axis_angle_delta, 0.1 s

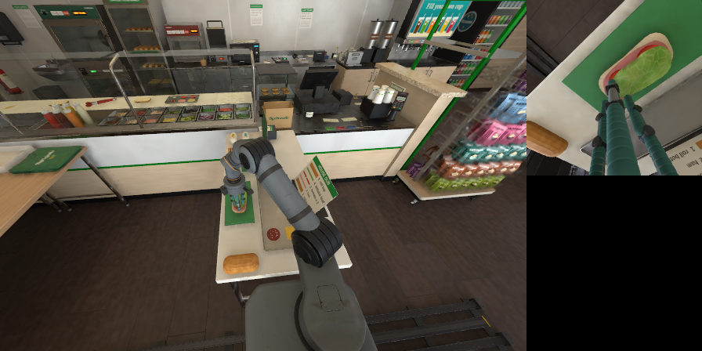R 589 229 69, 0 0 -100, 100 6 0, 36. Camera 21 160 842, 70 -8 -71, -11 -99 0

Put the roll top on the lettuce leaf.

position: 0.0 0.0 0.9; gripper: 6.0
